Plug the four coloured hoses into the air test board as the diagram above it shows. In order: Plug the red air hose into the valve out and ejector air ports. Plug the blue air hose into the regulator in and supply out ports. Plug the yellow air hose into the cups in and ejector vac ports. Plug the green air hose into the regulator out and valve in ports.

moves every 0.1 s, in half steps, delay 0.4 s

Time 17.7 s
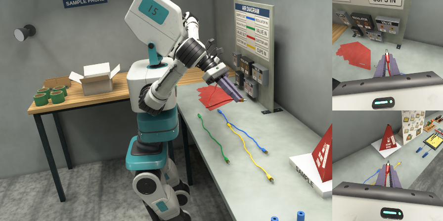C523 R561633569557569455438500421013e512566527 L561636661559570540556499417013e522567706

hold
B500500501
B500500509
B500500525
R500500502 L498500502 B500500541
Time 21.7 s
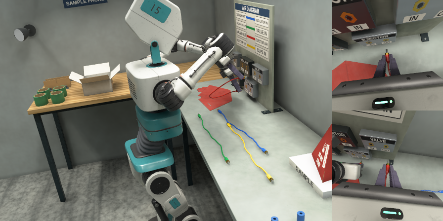C523 R587646674564577509514500401013e549580594 L591681714544590506515500401013e495603744

hold
hold
hold
L514500500
L528500502
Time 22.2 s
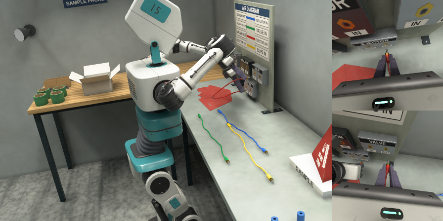C523 R590647674564576509514500401013e550582594 L594682715544589506515500401013e498605743

L530502503
L524502504
L520500503
L520500503
hold
hold
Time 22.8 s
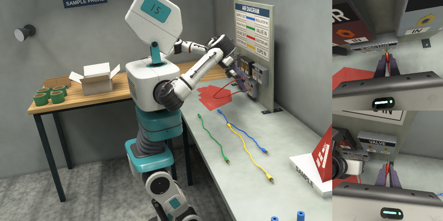C523 R590647674564576509514500401013e550582594 L599682715544590506515500401013e502606740

hold
L518500503501500496500
L530498504501500494500
L538498506501500492500
L544496507
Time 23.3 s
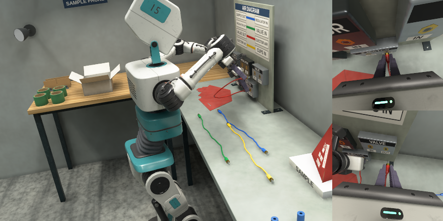C523 R590647674564576509514500401013e550582594 L602682715544590506515500401013e504607739

L540496506501500490500
L538496504
L518498501501500494500e498492500
L500500498500500498500e491488505
L496500497
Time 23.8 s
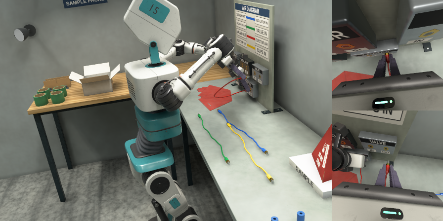C523 R589646674564576509514500401013e550582594 L603682716543590507515500401013e506608737

L496500497
hold
hold
L498500498498500500519
hold
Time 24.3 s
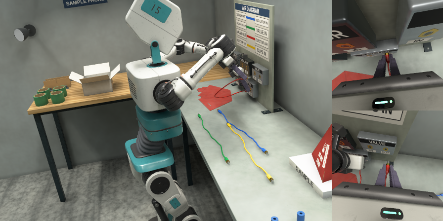C523 R590647674564577509514500401013e550582594 L603682716544590507515501401013e505606738

hold
hold
hold
hold
hold
hold
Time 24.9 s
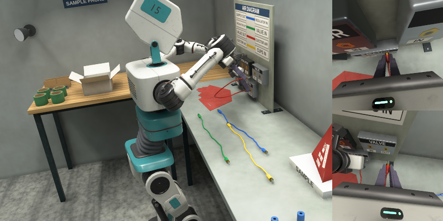C523 R590647674564576509514500401013e550582594 L603682716544590507515500401024e505607738

R502500514 L490482499
R506500527 L476464498
R520506527 L449460502
R533512519 L428466507
R534512513 L428476507e442480534
R527508506 L440486507e452486525
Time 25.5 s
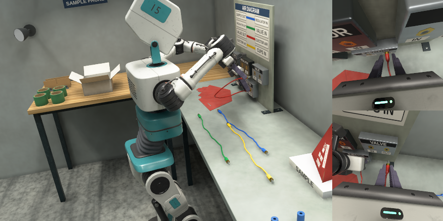C523 R590647676564577509514500401013e550582595 L601679715544590507515500401032e504606738

R518504503 L457494506e467494517
R510504501 L473496504
R506502501 L488498502
R504502501 L494500501
L498500500
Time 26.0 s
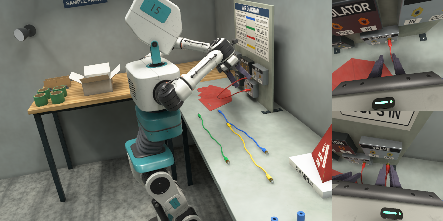C523 R598649680564577509514500401013e551586600 L584672717545589507515500401032e490601747

hold
hold
R516500500500498500500
R530500501
R533500499
R526500502500500498500
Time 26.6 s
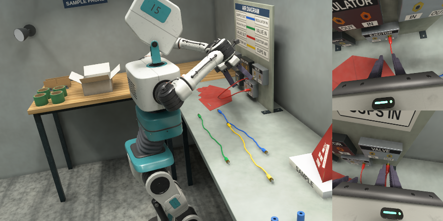C523 R599650681564576509514500401013e551587600 L582672718544590507515500401032e486600749

R522500503
R520500501
R518500501
hold
hold
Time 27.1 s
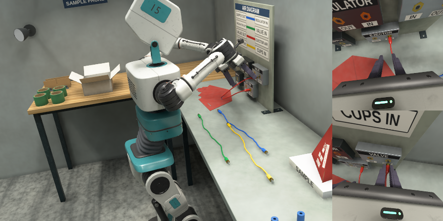C523 R605650681564576510515500401013e552589600 L582672717544590507515500401032e487600749

hold
hold
R522498501501500496500
R534498505501500494500
R544498507501502492500
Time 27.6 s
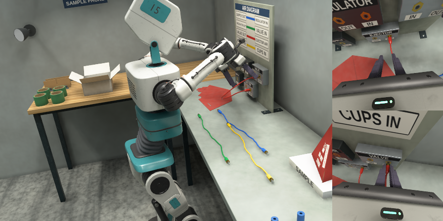C523 R607650681563577510515500401013e552590601 L581672717544590507515500401032e487600749

R551496508504500488500
R551496508
R545496507
R522498503503500494500
R504500501502500498500
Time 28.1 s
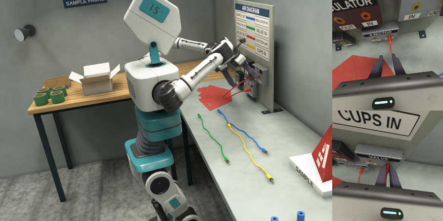C523 R607650681563577508514499401013e552591603 L581671717544589507515500401032e487600749

R500500500
R500500500
hold
hold
R512498504500500498500
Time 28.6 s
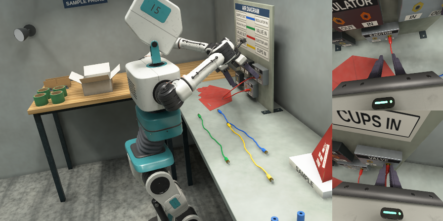C523 R608650682564576509515499401013e552591602 L582672718544590506515500401032e487600749

R523498506501500496500
R534496505503500494500
R544496507505500491500
R545496507515500492500
R544496507523500493500
R534496505515500494500
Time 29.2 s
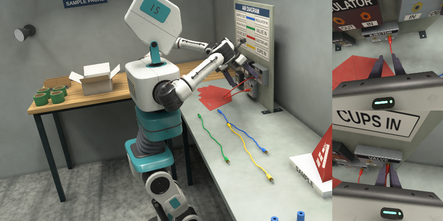C523 R608650682564576509515499401013e552591602 L581671717544589507515500401032e487600749

R522498503499500494500
R512498504491502495500
R502500502488502496500
R500500502
hold
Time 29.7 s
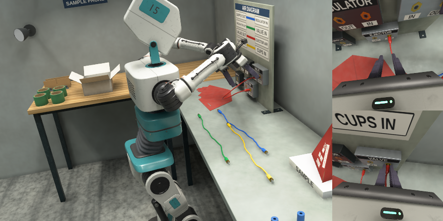C523 R608650682563576515516507401013e554591598 L581671717544589507515500401032e486600749

R502500500500498500500
hold
hold
R500500502500500500519
hold
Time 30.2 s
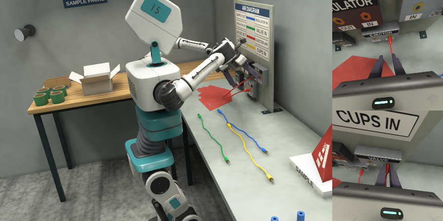C523 R608650682564576510515500401013e552591601 L582672718544590507515500401032e487600749

hold
R500500500
hold
hold
R486484498 L491502495502492500500
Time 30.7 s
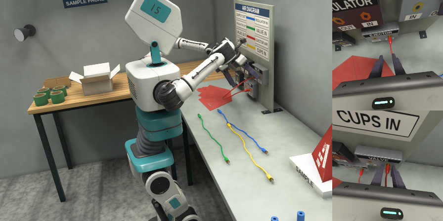C523 R608650682564576510515500401032e552591601 L582672717544590507515500401032e487600749

R468466495e487470494 L479502491504484499500
R443458487 L470502485507476497500
R429462477500504500500 L462504482507468495500
R446482445500514502500 L460506482507464495500
R473504413500522502500 L460506482507464495500
R491518398501528504500 L461506480507466495500e526478476
